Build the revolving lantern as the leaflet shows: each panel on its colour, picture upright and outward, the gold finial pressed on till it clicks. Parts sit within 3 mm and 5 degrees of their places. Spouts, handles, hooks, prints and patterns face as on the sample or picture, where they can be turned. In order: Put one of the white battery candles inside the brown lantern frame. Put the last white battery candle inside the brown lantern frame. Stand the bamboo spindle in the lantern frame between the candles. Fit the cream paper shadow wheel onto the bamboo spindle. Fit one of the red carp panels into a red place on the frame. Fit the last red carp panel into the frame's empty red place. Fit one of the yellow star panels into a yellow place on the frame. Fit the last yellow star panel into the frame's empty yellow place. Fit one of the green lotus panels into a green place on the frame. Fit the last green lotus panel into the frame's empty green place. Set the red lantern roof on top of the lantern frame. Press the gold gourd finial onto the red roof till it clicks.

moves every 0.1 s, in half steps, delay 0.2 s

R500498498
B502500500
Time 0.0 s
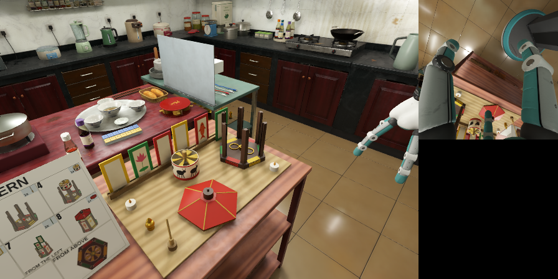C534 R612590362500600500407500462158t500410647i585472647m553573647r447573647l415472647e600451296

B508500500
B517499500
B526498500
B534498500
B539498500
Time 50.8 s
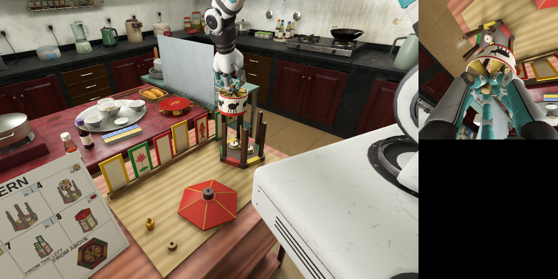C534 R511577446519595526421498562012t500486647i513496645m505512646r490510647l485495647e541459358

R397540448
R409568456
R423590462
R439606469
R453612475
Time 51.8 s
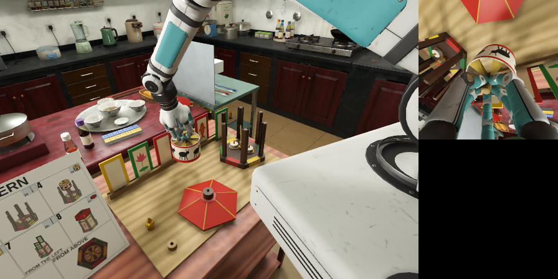C534 R470619427519595526422499562012t500486647i513496645m504512646r490510647l485495648e512489363

R500540498
R502518500
hold
hold
hold
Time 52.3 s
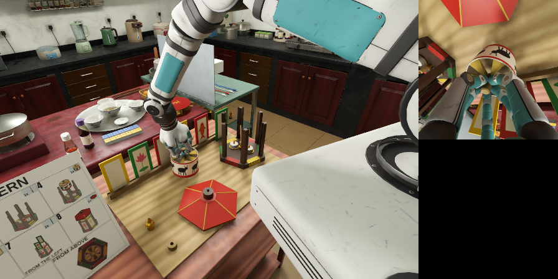C534 R469631427519595526421499562012t500486647i513496645m504512646r489510647l485495648e509496365

R502498498
hold
R502502498
R500508500500500498500
R500514500500500496500t501514492i485505490m489483487r512485489l518507490
R500516498500500496500
R500512498
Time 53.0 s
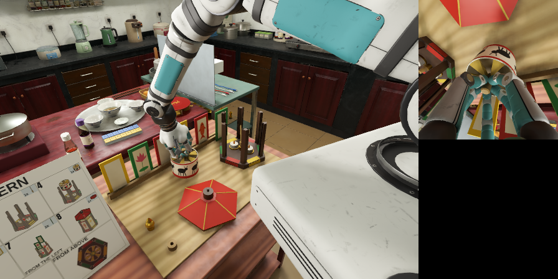C534 R469633427520594526421500562012t500486647i513496645m504512646r489510647l485495648e508498365

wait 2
R502500500t501511494i489504493m491487491r509489492l514505492
Rt500504498i496501498m497495497r503496498l505502498
Rt500499500i501500500m501500500r500501500l499500500
Rm501500500
Rt500499500i501500500m501501500r500501500
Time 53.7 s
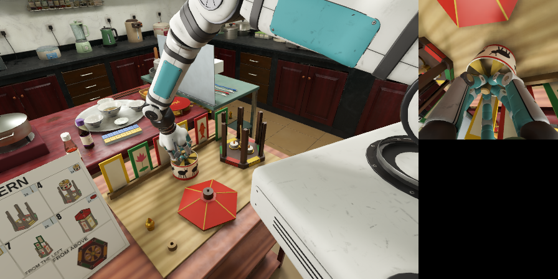C534 R468634427521594526421500562013t500485647i513496645m504512646r489510647l484495648e508500365

Ri501500500l500500499
Rt500497499i503499499m502502499r499502499l498499499
Rt500493499i508498500m506506500r496507499l493498499
Ri508497501m508505500r497507499l494498499
R502496498t500496500i506498502m506503501r499505500l497499499
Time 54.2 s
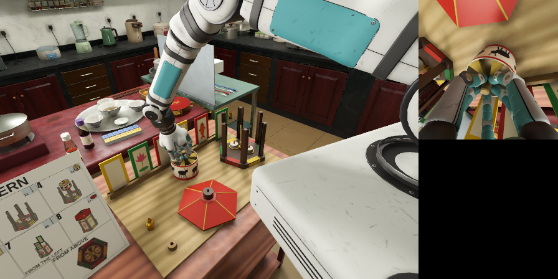C534 R468635427521594526421501562018t500482647i515495645m505514646r488512647l482494648e508500365

Rt500500501i502499502
Rl501500500
R504488500t500501500r501500500
R504468500i502499501m501500500
R510446502500504502500i501500500
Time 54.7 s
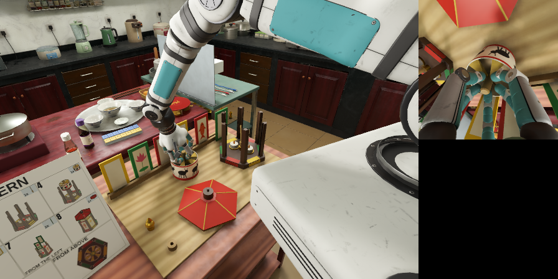C534 R468634427521594526421501562029t500478647i521493646m512518646r486518647l478493647e508500365

R524430507500510504500i500500499
R546420519498518510500i499500500
R573416532494530516500i499500500
R591414540492538518500
R597416542492540518500
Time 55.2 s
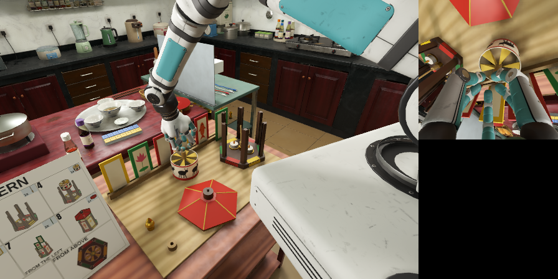C534 R475618430518596523428497569029t500478646i521493647m513518646r487518647l479493647e518484365

R601428542492542518500
R607446546490544516500
R615468550488544516500
R619492552488542514500
R613516550488540512500
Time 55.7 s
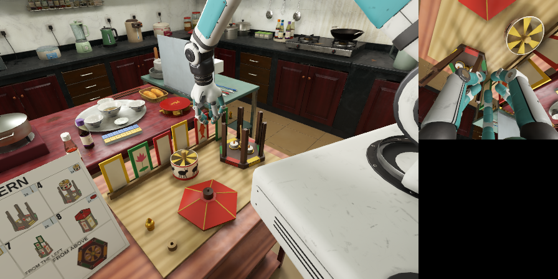C534 R502600442508599510461494592029t500478646i521493647m513518646r487518647l479493647e538471370

R599536544490534510500
R571552529494524506500
R534566511498512502500
R510574502
R506570504
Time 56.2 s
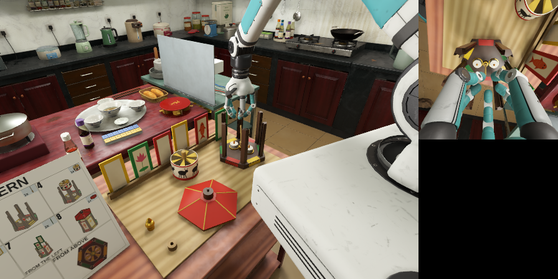C534 R526609452500600500491500600029t500478646i521493647m513518646r487518647l479493647e549479381

R508566504
R508564504
R508558504
R508546504
R506530500
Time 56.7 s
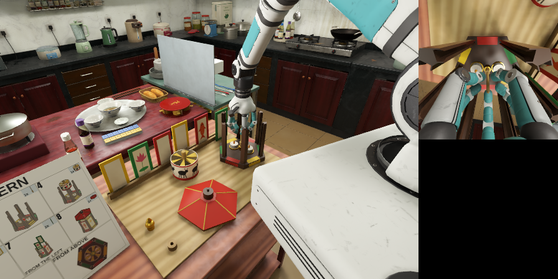C534 R528628454500600500491500600029t500478646i521493647m513518646r487518647l479493647e548491387

hold
R502500500
hold
hold
R502510498i499501499r501499499l501501499
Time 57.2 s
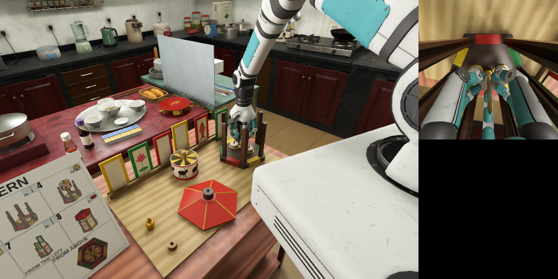C534 R528633454500600500491500600029t500478646i521493647m513518646r487518647l479493647e548494389

R504522498t500504498i493502497m496495497r504494497l507502497
R504526500t500501500i499501500m500499500r501499500l502501500
R504522502t500503499i497501499m498497499r502497499l504501499
R502512500t500507497i491503495m494492495r506492495l510503495
Rt500499501i502499501m501501501r499501501l499500501
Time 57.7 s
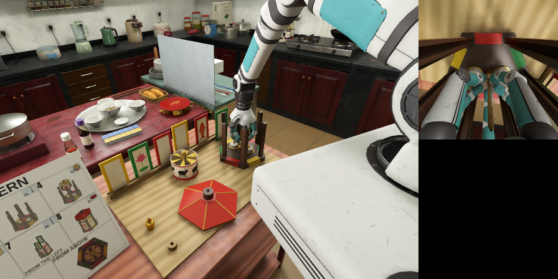C534 R529639454500600500491500600023t500480646i518494646m512516645r489515646l482494646e548499390

R502498498m501502502
hold
Rt500500501i501500502r499501502l499500502
Rt500505500i496501500m498497500r503497500l504501500
R500500500r503496500l505501500
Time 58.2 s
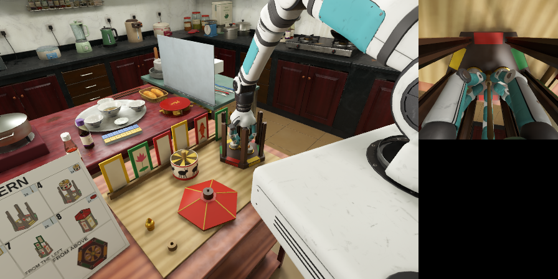C534 R529639455500600500491500600024t500480647i519494647m511516646r488516647l482494647e548499390

Rt500505500i495502500m497496500r504495500l506502500
R502502498t500505500i495502500m497496500r503496500l505502500
Rt500500499m497496500r503496500l506502500
Rt500499499i499500499m497496500r504495499l506502499
R502500498t500504498i495501497m498497498r503496497l505502497
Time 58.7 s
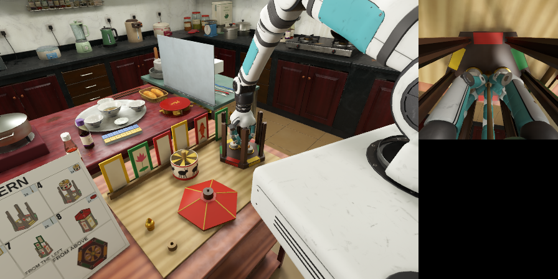C534 R529640455500600500491500600012t500486647i514496647m508512647r492511647l488496648e548499391

Rt500511496i486504492m492490492r508489492l514505491
Rt500517492i478507486m487483486r513482485l521507484
Rt500512494i482506489m490486489r510485489l518506488
R502498500
R502490500l517505489
R502482500
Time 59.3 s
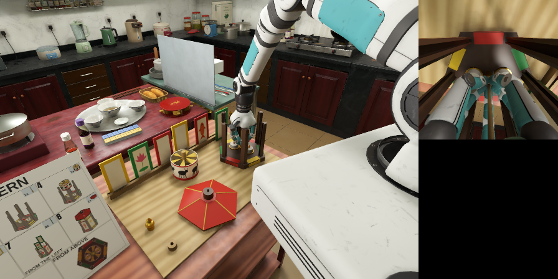C534 R529640454500600500491500600008t500488646i513497646m508510646r494510647l490497647e548500391

R500476500t500512493i481505489m489486489r511484488l518506488
R500474498t500514492i479506487m488484487r512483486l520506486
R502472500t500515490i477507484m487482485r513481484l522507484
R502476500t500516490i476507483m486481484r514480483l523507483
R502488498
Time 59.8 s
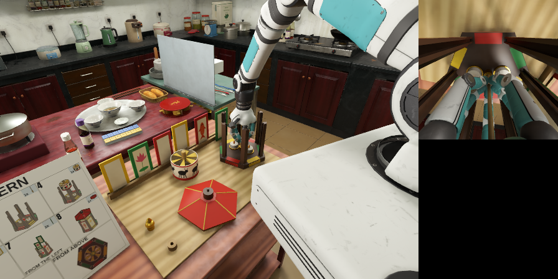C534 R529636455500600501491500600008t500488646i513497647m507510646r494509646l490497647e548496389

R502498498
hold
R502500498
Rt500519487i473508479m484478480r516477479l526509479
R502506498500500502500t500523483i467510473m481474474r519473473l532511473
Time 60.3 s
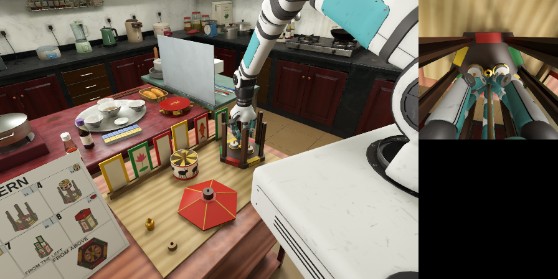C534 R529634455500600500491500600008t500489646i512497646m507510646r494509646l490497647e548495389

R504512498500500504500t500524482i467510471m480473473r520472471l532511471
R504514498
R504512498
R502514498
R502514498
R502514498i467509472r519472472l531510473
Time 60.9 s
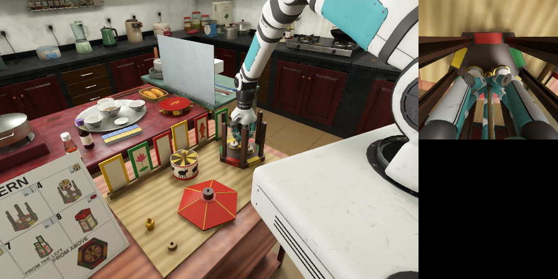C534 R529637454499600500491500600007t500489645i512497646m507510646r494509646l490498646e549498390

R502516498
R502518498
R502518498
R502514498
hold
